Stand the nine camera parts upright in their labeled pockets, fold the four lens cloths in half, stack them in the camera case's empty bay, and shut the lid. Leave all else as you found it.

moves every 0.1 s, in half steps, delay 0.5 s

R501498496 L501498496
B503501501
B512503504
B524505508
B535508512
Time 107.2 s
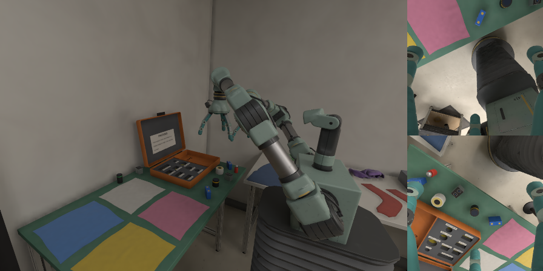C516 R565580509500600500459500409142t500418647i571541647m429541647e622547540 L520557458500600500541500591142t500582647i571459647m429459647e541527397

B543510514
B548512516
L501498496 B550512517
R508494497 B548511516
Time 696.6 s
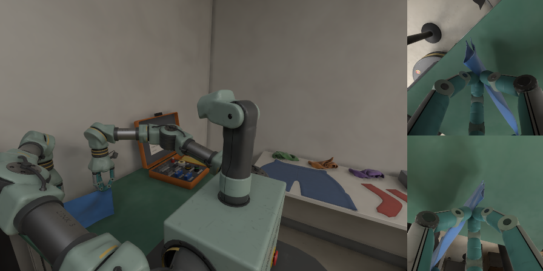C516 R400613424499600499575500434000t500486645i505501647m495501647e471557436 L370612391499600499425500566001t500516644i505501647m495501647e411555332

R533478459499528501500 L508476494499528501500
R530478459499528501500 L508478494499528501500
R531476458497528503500 L510478495499528501500
R528476458497528503500 L510478495500530503500
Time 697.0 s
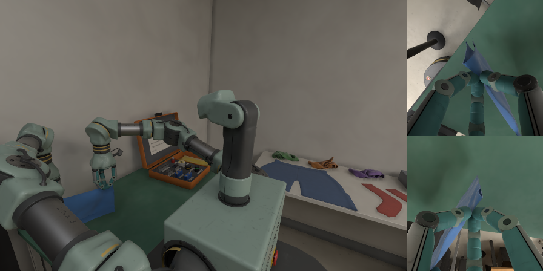C516 R405607418497600498563500423000t500486645i506501647m495501647e474553439 L370606390497600498436500577001t500516644i505501647m495501647e412551332

R528476458497528503500 L510476495500528503500
R524478462499526501500 L511478497500526503500
R521480465499524501500 L510482498499522501500
R519484471500520500500 L510484498499520501500
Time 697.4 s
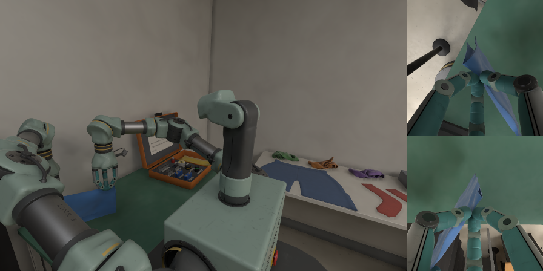C516 R410603412496600498550500413000t500486645i506501647m495501647e477551441 L371603389496600498450500586001t500516644i505501647m494501647e413548331

R516488474500516500500 L507486498499516501500
R512490481500512500500 L507488498500512503500i478509485
R509492487 L506492497500508503500
R507494493
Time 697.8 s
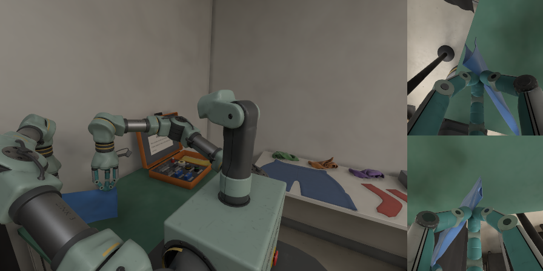C516 R414600405494600498535500406000t500486645i506501647m496501647e478550442 L372599389494600498464500593002t500516644i505501647m494501647e413545329

L506498497500502500500
hold
hold
hold
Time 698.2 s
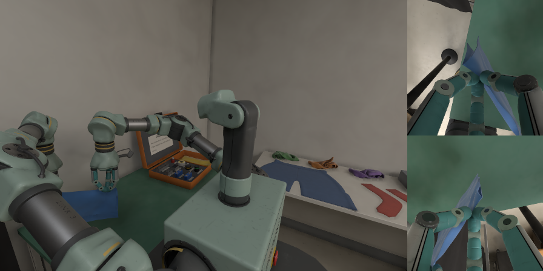C516 R416598401493600498527500404000t500486645i506501647m496501647e478548441 L373598389493600498472500596002t500516644i505501647m494501647e414544329

hold
hold
R500498500 L501498499
R499498501
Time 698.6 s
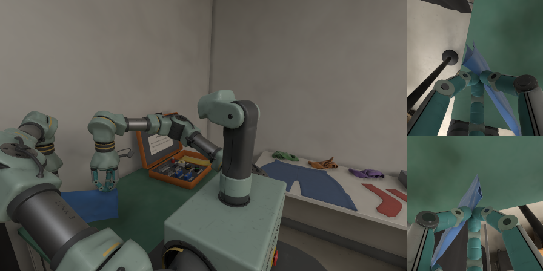C516 R417598400493600498526500403000t500486645i506501647m496501647e478548441 L373597389493600498474500597002t500516644i504501647m494501647e414543329

hold
hold
hold
hold
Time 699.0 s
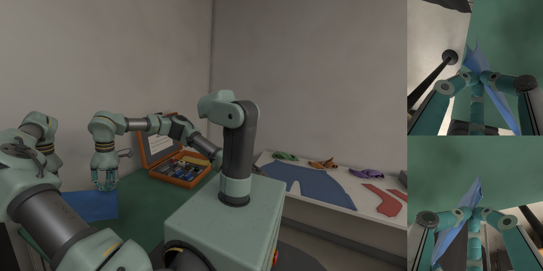C516 R417598400494600498526500403000t500486645i506501647m496501647e478548441 L373597389493600498474500597002t500516644i504501647m494501647e414543329

hold
hold
hold
hold
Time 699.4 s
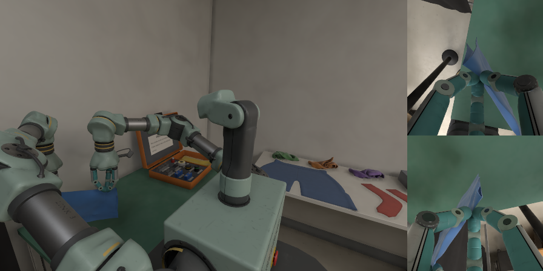C516 R416598401494600498526500403000t500486645i506501647m496501647e478548441 L373597389493600498474500597002t500516644i504501647m494501647e414544329

hold
B500499500
B500494498
B500485496
R506498503499502501500 B499475493
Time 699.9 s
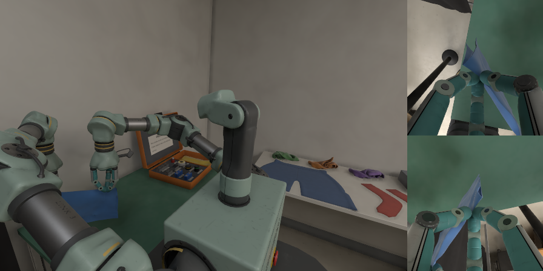C516 R416598401494600498526500403000t500486645i506501647m496501647e478548441 L373597389493600498474500597002t500516644i504501647m494501647e414544329

B499465491
B498456489
B498449487
B498443485
B498438483
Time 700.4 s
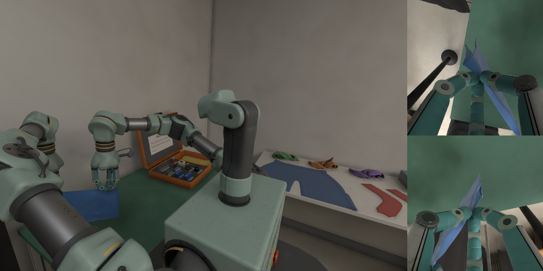C516 R417598402494600499525500403000t500486645i506501647m496501647e480548443 L373598391493600499475499597002t500516644i504501647m494501647e415544332

B497434483
B497431482
B497430481
B497430481
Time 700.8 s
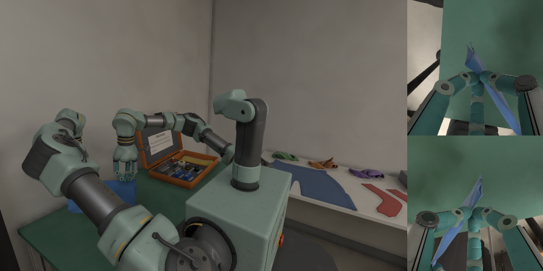C516 R429598421493600498522500402000t500486645i506501647m496501647e493548460 L386597411493600499478500598002t500516644i504501647m494501647e424544350

B497432482
B497435483
B497440484
B498446486
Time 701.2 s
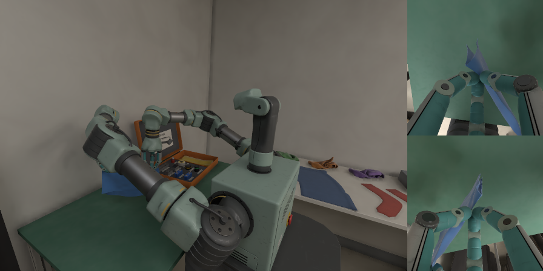C516 R448598448493600498517500401000t500486645i506501647m496501647e513548483 L404598440493600499483500598002t500516644i504501647m494501647e440544377

B498452487
B498460489
B499469492
B500479495
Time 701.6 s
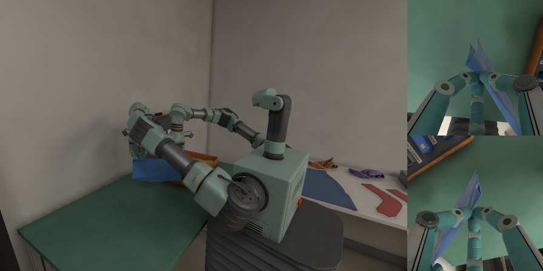C516 R470598476493600499511499401000t500486645i506501647m496501647e537548508 L426597471493600499488500599002t500516644i504501647m494501647e458543405

B500489497
B501495495
B506492485
B512484470
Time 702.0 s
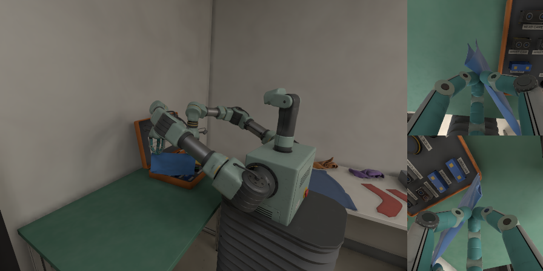C516 R487598496493600499508499400000t500486645i506501647m496501647e555548524 L442597492493600499492500600002t500516644i504501647m494501647e472544425

B518475454
R509500519499500501500 B523468442
B526462432
B528460427
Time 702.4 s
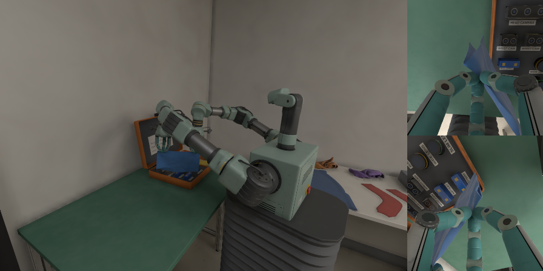C516 R492598501493600499506499400000t500486645i506501647m496501647e560548529 L447597498493600500493500600002t500516644i504501647m494501647e476544431

B528459426
B526462430
B523465436
B520472446
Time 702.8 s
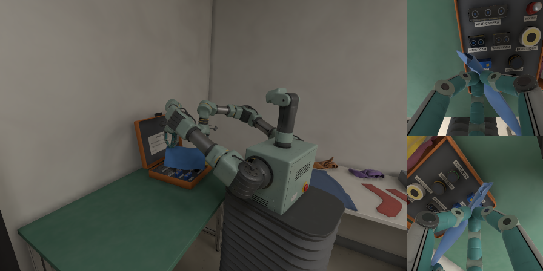C516 R503598523493600500494500400000t500486645i506501647m496501647e576549543 L459598524493600501505499600002t500516644i504501647m494501647e480544457

R501496493 B515479460
B509487477
hold
hold
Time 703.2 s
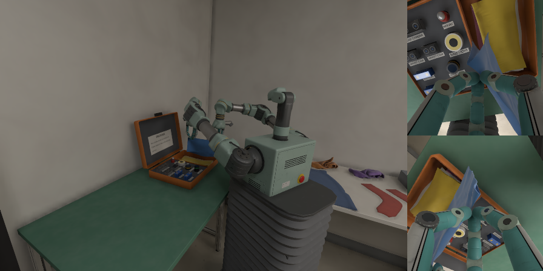C516 R527598555493600501476500403000t500486645i506501647m496501647e605548562 L484598565493600502523500597002t500516644i504501647m494501647e493543497

hold
hold
hold
hold
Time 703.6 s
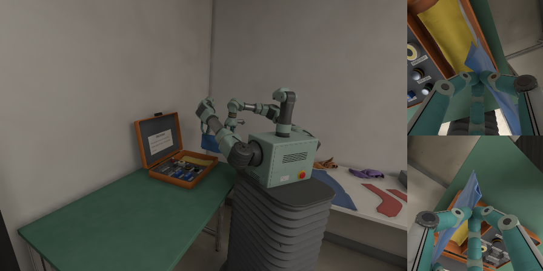C516 R552598576493600502462499407000t500486645i506501647m496501647e624548570 L510597593493600502537501593002t500516644i504501647m494501647e505543519

hold
hold
hold
hold
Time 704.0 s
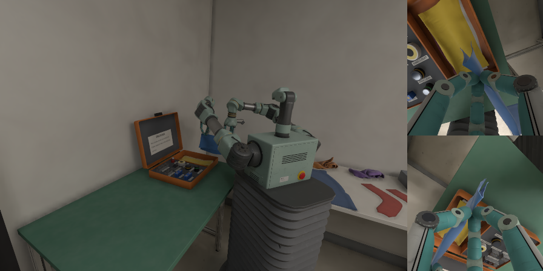C516 R550597574493600503462500407000t500486645i506501647m496501647e624548570 L508597591494600503537499593002t500516644i504501647m494501647e505543519

hold
hold
L503498497
hold
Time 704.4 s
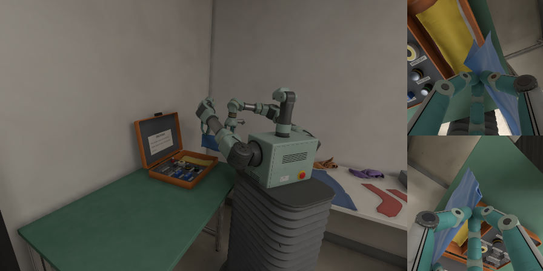C516 R551598575493600503462500407000t500486645i506501647m496501647e624548570 L509597592493600503537500593002t500516644i504501647m494501647e506544519

hold
hold
hold
hold
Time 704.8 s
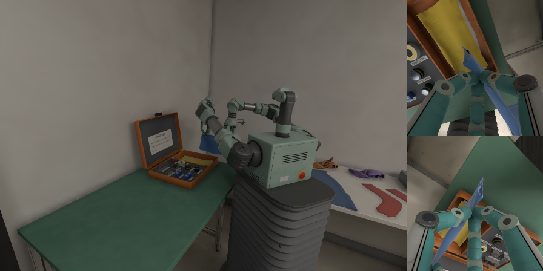C516 R551597575493600503462500407000t500486645i506501647m496501647e624548570 L509597592493600503537500593002t500516644i504501647m494501647e506544519

hold
hold
hold
hold
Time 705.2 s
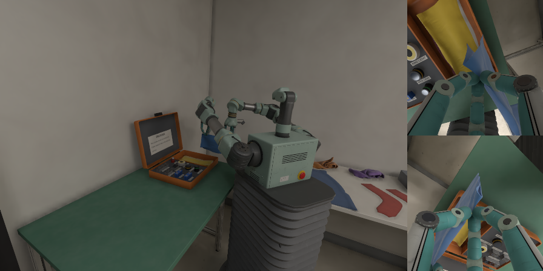C516 R551597575493600503462500407000t500486645i506501647m496501647e624548570 L509597592493600503537500593002t500516644i504501647m494501647e506543519

hold
hold
hold
hold
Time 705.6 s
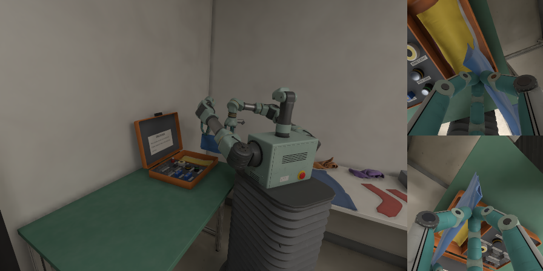C516 R551597575493600503462500407000t500486645i506501647m496501647e624548570 L509597592493600503537500593002t500516644i504501647m494501647e506543519

hold
hold
hold
hold
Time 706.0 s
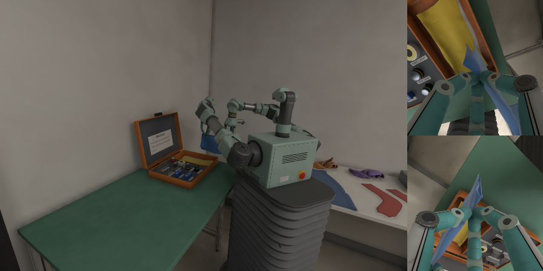C516 R551597575493600503462500407000t500486645i506501647m496501647e624548570 L509597592493600503537500593002t500516644i504501647m494501647e506543519

hold
hold
hold
hold
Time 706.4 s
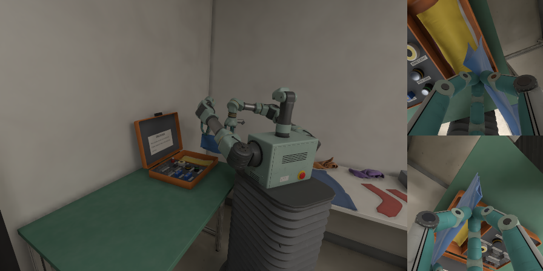C516 R551597575493600503462500407000t500486645i506501647m496501647e624548570 L509597592493600503537500593002t500516644i504501647m494501647e506544519

hold
hold
hold
hold
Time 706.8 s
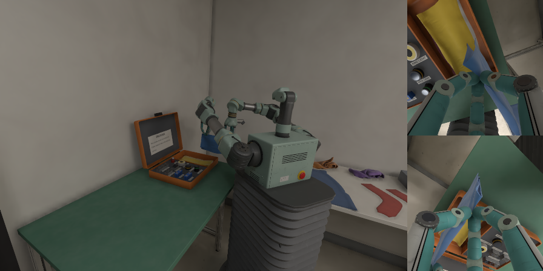C516 R551597575493600503462500407000t500486645i506501647m496501647e624548570 L509597592493600503537500593002t500516644i504501647m494501647e506544519

hold
hold
hold
hold
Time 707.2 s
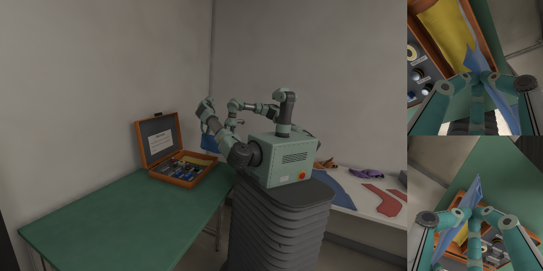C516 R551597575493600503462500407000t500486645i506501647m496501647e624548570 L509597592493600503537500593002t500516644i504501647m494501647e506544519

hold
hold
hold
R496498496 L496498496
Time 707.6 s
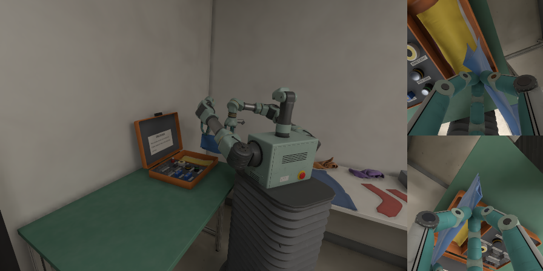C516 R551597575493600503462500407000t500486645i506501647m496501647e624548570 L509597592493600503537500593002t500516644i504501647m494501647e506544519

R488498495 L490498493
R480498492 L478500491
R473500491 L471500490
R464500488 L464502488
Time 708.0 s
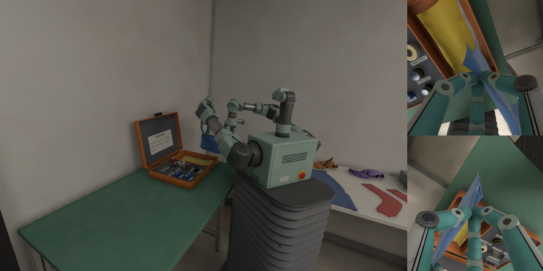C516 R551597575493600503462500407000t500486645i506501647m496501647e624548570 L509597592493600503537500593002t500516644i504501647m494501647e506544519

R459500489 L460502487
R451500485 L453502486501502501500
R446500485500502500500 L446502485
R441500484 L441502484500502503500
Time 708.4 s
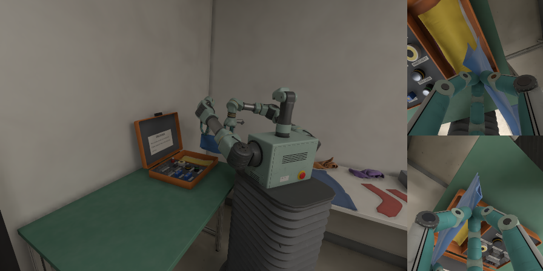C516 R549597575493600503462500407000t500486645i506501647m496501647e623548570 L507597591493600503537500593002t500516644i504501647m494501647e505544519

R440500482 L441502484
R440502482 L441502484
R441502484 L443502482
R443504482 L444504481501502501500
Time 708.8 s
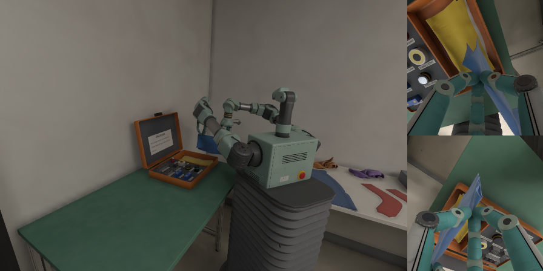C516 R542598573493600503462500407000t500486645i506501647m496501647e616548568 L500598590493600503538500593002t500516644i504501647m494501647e502544517

R446504479501502501500 L446508479
R445508476 L447510478500502503500
R448510473 L450514475
R450512472 L451514473500502503500
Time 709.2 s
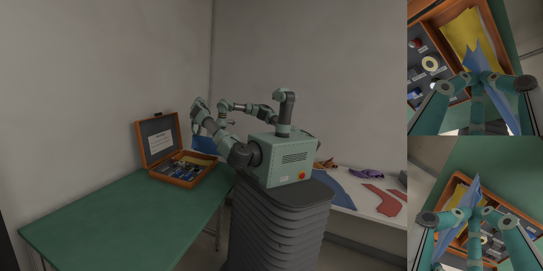C516 R533598571494600502462500408000t500486645i506501647m496501647e605549563 L491599588492600503538500592002t500516644i504501647m494501647e498545515

R451514471500502500500 L452516472
R455512472 L457514473
R461510474 L461514474501500501500
R470508480 L470510480
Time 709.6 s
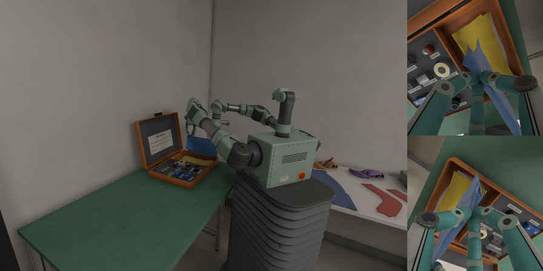C516 R523599568494600503461500408000t500486645i506501647m496501647e595550558 L481600586492600504539500592002t500516644i504501647m494501647e493547513

R477506484 L477508484
R484504488 L487504488
R491502492 L493502490
hold
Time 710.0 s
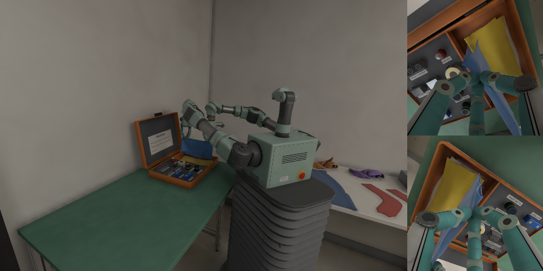C516 R513602564494600503460500408000t500486645i506501647m496501647e586552551 L472603582491600504540500592002t500516644i504501647m494501647e488548509

L501498496
L503498497
hold
L503498497500502500500
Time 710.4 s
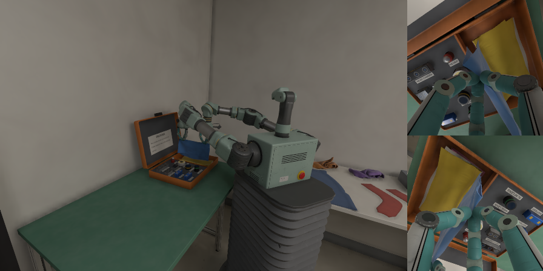C516 R507604561494600503460500408000t500486645i506501647m496501647e580554546 L466605579491599504540500592002t500516644i504501647m494501647e485549506

hold
hold
hold
hold
L506496497
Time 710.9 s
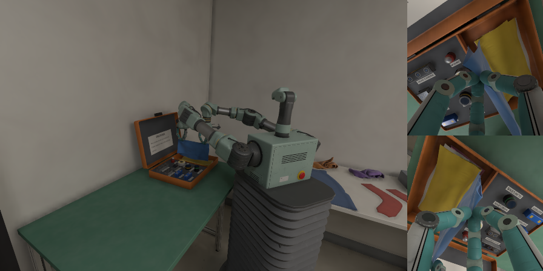C516 R506604560494600503460500408000t500486645i506501647m496501647e579554545 L465606578491599504540500592002t500516644i504501647m494501647e484549506

R508498497 L507494498
hold
hold
hold
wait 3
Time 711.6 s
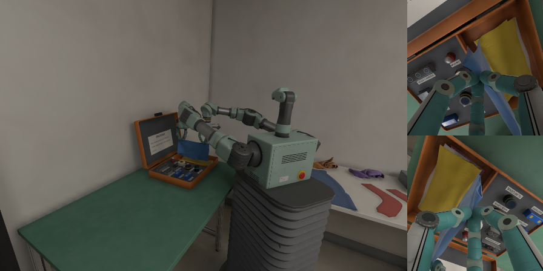C516 R506604560494600503460500408000t500486645i506501647m496501647e579554545 L465606578491599504541500591002t500516644i504501647m494501647e484549506

L504498496
R506500497 L503500494
R504502496 L503502494
R504504496 L501502493
R504504496 L501504493
R504506496 L501506493501498501500
R504506496 L501506493
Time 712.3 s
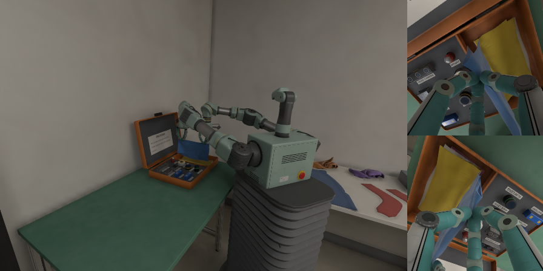C516 R506604560494600503460500408000t500486645i506501647m496501647e580554546 L465605579491599504541500591002t500516644i504501647m494501647e484549506

R503508494 L501508490
R503510494 L501508490
R503510494500498500500 L498508490
R503510494 L500508492500498500500
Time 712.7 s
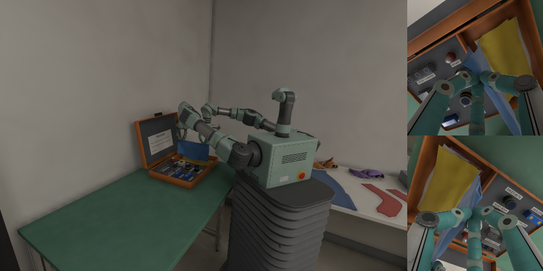C516 R506605560494600503460500408000t500486645i506501647m496501647e580554546 L465606578491599504541500591002t500516644i504501647m494501647e483549505

R501510496 L500508492
R503510497 L503510494
R504510498 L504510496
R507510501 L506510500
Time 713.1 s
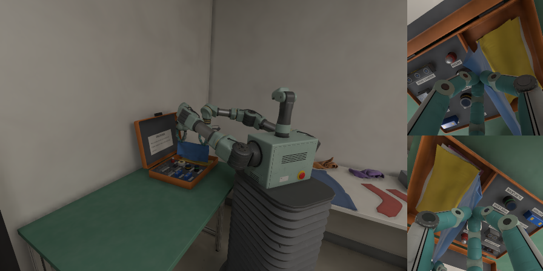C516 R506607559494600503460500408000t500486645i506501647m496501647e580555546 L464608577490599505540500592002t500516644i504501647m494501647e482550504

R510510504 L506508503
R510508507 L509506505
R510506507 L510506507
R509506505 L510506507
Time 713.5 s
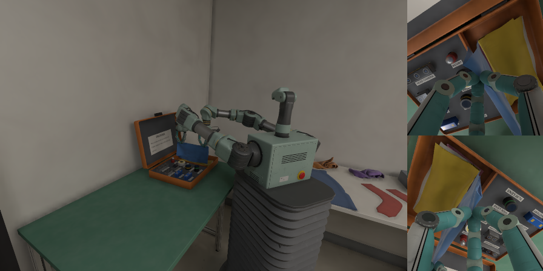C516 R506609559494600503461500408000t500486645i506501647m496501647e579557546 L464610576490599505539500592002t500516644i504501647m494501647e480551503

R509506505 L507506507501500499500
R507506504 L507504507
R507504504 L507504504
R509504503 L507504504501500501500
